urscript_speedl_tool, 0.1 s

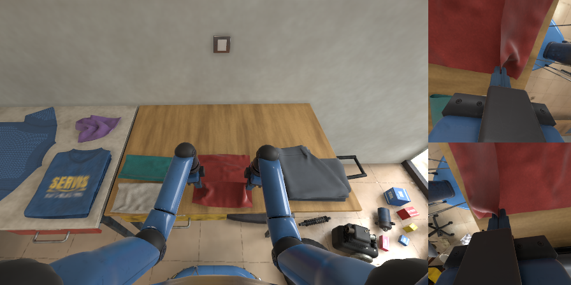R 156 795 377, -17 98 -9, 8 11 99, 5. L -70 795 385, 16 98 -10, 1 -10 -99, 2. Base. Head 0 52. Camera 1650, 0 79 62, 100 0 0

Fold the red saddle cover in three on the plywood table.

speedl(in_tool([-0.011, 0.067, 0.044, 0.30, -0.06, 0.01]), a=5) # right
rq_move(255) # right
speedl(in_tool([-0.007, -0.069, 0.045, -0.29, -0.05, 0.02]), a=5) # left
rq_move(255) # left
set_base([0.000, 0.000, 0.00])
set_head([0.00, 0.00])
